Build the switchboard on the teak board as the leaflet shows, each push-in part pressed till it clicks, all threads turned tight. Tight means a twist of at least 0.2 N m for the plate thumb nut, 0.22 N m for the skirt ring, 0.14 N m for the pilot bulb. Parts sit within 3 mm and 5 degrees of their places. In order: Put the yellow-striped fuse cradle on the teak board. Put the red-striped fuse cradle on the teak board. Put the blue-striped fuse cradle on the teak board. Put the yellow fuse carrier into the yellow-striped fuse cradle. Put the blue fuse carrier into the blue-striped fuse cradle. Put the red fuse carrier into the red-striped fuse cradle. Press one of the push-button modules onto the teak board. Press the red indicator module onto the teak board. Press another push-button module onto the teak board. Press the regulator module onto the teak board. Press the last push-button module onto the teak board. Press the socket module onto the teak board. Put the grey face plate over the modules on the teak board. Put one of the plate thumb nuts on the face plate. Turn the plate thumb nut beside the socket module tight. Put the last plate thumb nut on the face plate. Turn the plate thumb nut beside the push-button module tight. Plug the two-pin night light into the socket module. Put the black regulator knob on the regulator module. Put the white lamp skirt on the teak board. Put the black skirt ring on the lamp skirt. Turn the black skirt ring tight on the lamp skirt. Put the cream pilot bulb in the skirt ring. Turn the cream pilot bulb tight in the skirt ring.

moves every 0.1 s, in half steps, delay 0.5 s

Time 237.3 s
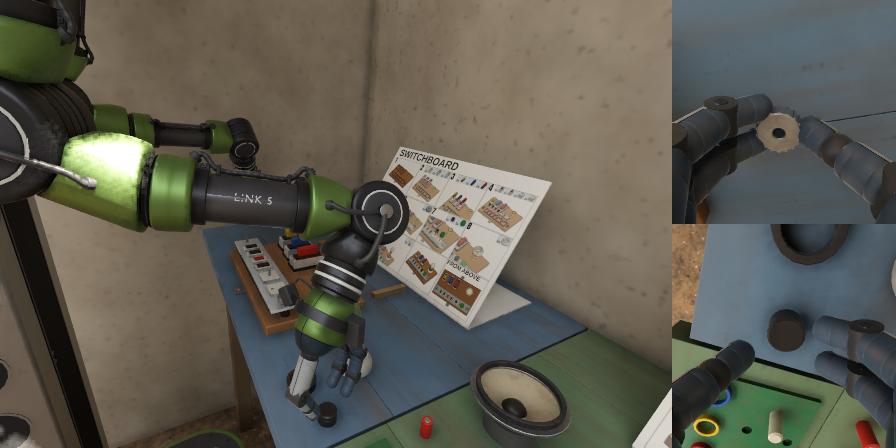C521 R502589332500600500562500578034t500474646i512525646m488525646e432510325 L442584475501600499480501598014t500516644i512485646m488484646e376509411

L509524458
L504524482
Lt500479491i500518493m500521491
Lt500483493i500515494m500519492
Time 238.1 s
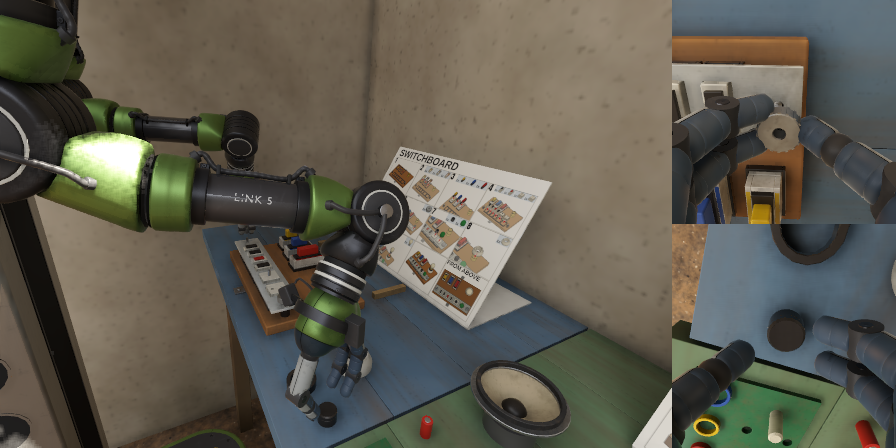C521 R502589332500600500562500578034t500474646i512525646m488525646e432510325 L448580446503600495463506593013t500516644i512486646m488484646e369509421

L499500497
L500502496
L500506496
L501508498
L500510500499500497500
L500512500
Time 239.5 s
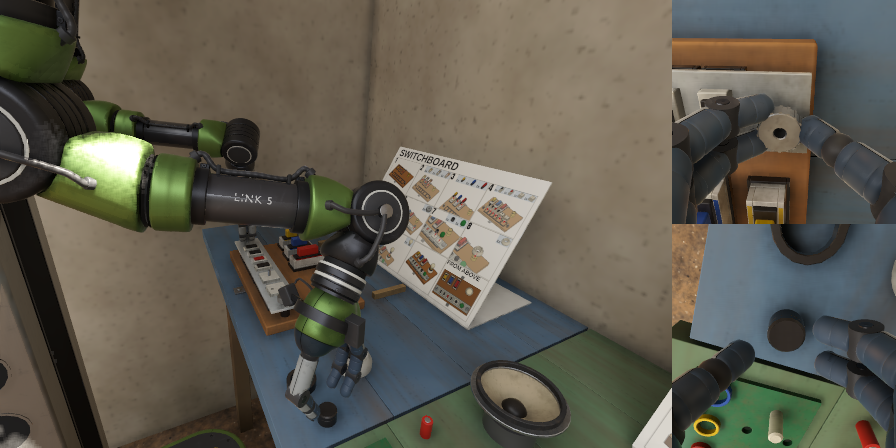C521 R502589332500600500562500578034t500474646i512525646m488525646e432510325 L448584446504600494464507593014t500516644i512486646m488484646e369509421

Lt500479491i500518492m500521490
L498502499500506500500t500475488i500521490m500525488
L500502500500538500500t500474487i500522490
L502502501500576500500
L502502501500606500500m500525488
L502502501500620500500
L503502499503626499500
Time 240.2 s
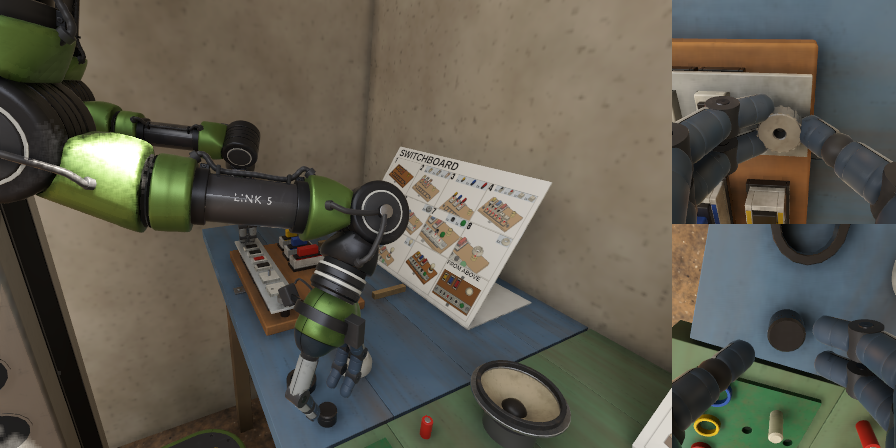C521 R502589332500600500562500578034t500474646i512525646m488525646e432510325 L449584446504600494464507593014t500516644i512486646m488485646e369509421

L503502499501626498500
L501502498501622498500
L501502498501616498500t500477489i500519491m500523489
L501502498502588496500t500489496i500509497m500511496
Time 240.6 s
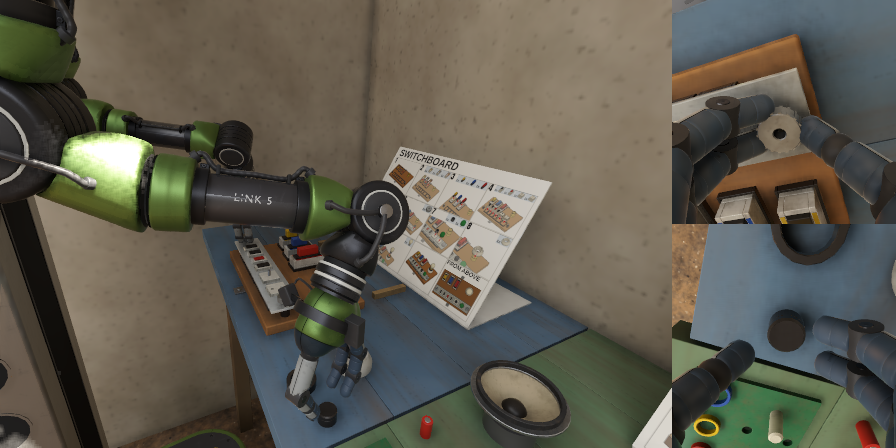C521 R502589332500600500562500578034t500474646i512525646m488525646e432510325 L449585446501600493502507600013t500516644i512486646m488485646e366508421

L501502498502554496500t500501500i500499500m500499500
Lt500502500i500498500m500498500
Lt500503500i500498500m500497500
Lt500503500i500497500m500497500
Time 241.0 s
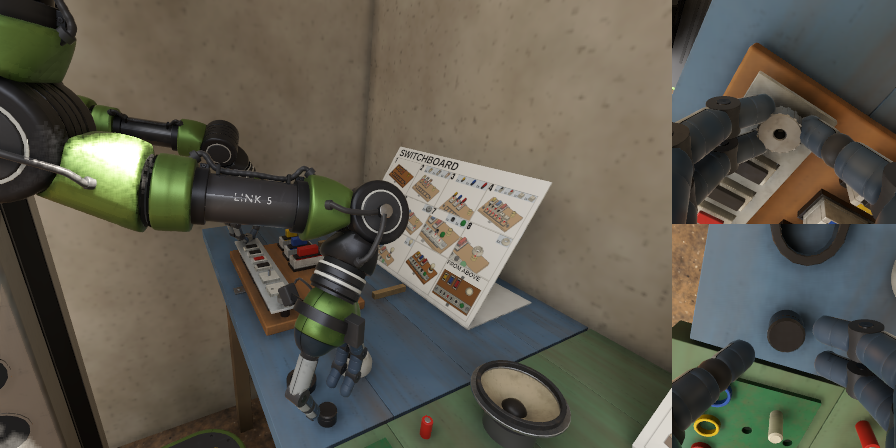C521 R502589332500600500562500578034t500474646i512525646m488525646e432510325 L449585446495600494565508576013t500516644i512486646m488485646e360505417

Lt500505500i500494500m500495500
Lt500505501i500493500
Lt500503501i500495500
Li500498500
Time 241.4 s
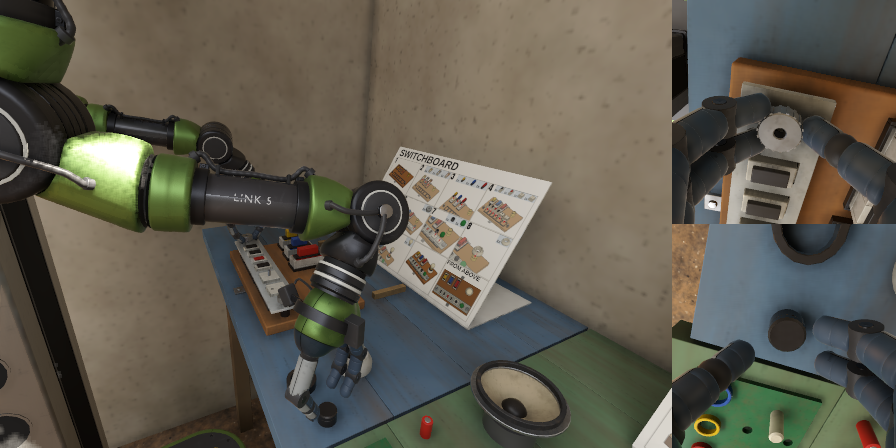C521 R502589332500600500562500578034t500474646i512525646m488525646e432510325 L449585446495600496585506553018t500519645i512484646m488483646e359504413

hold
L498500499503480499500
L498498499506452496500t500501500
L497498501511430492500
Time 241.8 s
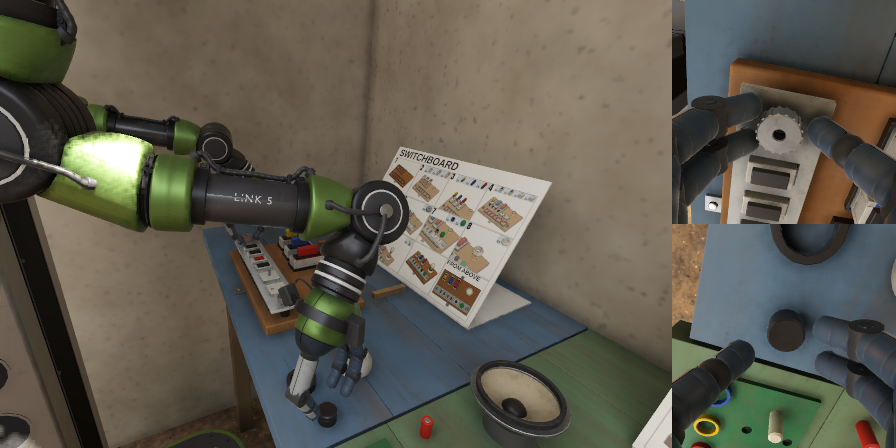C521 R502589332500600500562500578034t500474646i512525646m488525646e432510325 L449585446495600496585506552028t500523645i512478646m488478646e359504412

L499498502509440491500
hold
L502498501
hold
hold
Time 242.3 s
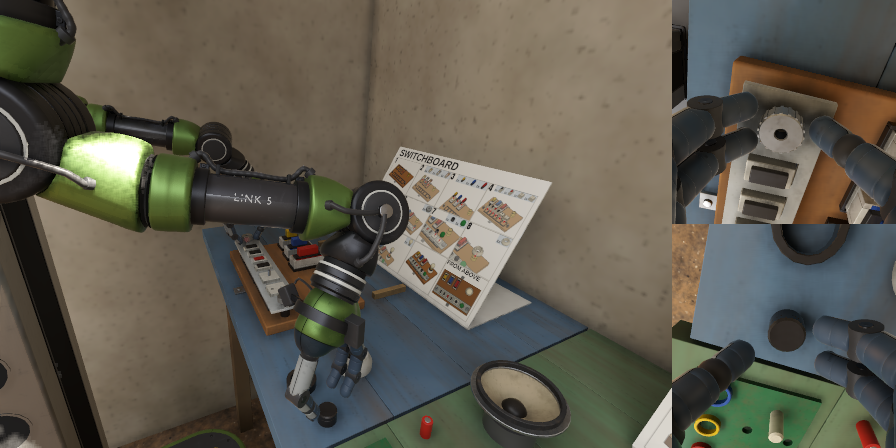C521 R502589332500600500562500578034t500474646i512525646m488525646e432510325 L449585445496600496580505560030t500524645i512477646m488477646e358504414

hold
hold
L494498490
L489498481
